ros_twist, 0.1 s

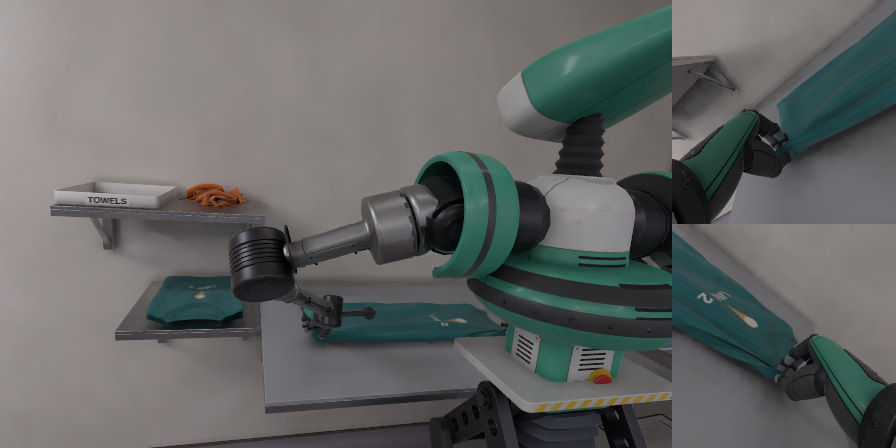R 439 -306 851, 33 1 -94, 94 0 33, 1, tips 17 43 123, 19 59 126, 4 58 125, -12 52 121, -28 54 109. L 449 301 851, 35 -1 -94, -94 1 -35, 0, tips 17 -43 122, 21 -59 126, 5 -57 125, -12 -52 122, -28 -54 109. Base. Camera -484 514 1354, 95 -23 -19, -22 -97 9

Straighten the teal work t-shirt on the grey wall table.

right_twist: {linear: {x: -0.030, y: 0.000, z: -0.002}, angular: {x: 0.00, y: 0.11, z: 0.00}}
right_gripper: {position: 0.006}
right_thumb: {thumb_x: -0.010, thumb_y: -0.107, thumb_z: 0.031}
right_index: {index_x: 0.003, index_y: 0.069, index_z: 0.021}
right_middle: {middle_x: 0.000, middle_y: 0.031, middle_z: 0.011}
right_ring: {ring_x: 0.004, ring_y: 0.023, ring_z: 0.000}
right_little: {little_x: 0.005, little_y: 0.012, little_z: 0.000}
left_twist: {linear: {x: -0.030, y: 0.000, z: 0.000}, angular: {x: 0.02, y: 0.09, z: -0.02}}
left_gripper: {position: 0.009}
left_thumb: {thumb_x: -0.010, thumb_y: 0.101, thumb_z: 0.036}
left_index: {index_x: 0.001, index_y: -0.055, index_z: 0.021}
left_middle: {middle_x: -0.006, middle_y: -0.032, middle_z: 0.012}
left_ring: {ring_x: 0.000, ring_y: -0.021, ring_z: 0.000}
left_little: {little_x: -0.005, little_y: -0.018, little_z: 0.000}
cmd_vel: {linear: {x: 0.000, y: 0.000}, angular: {z: 0.00}}
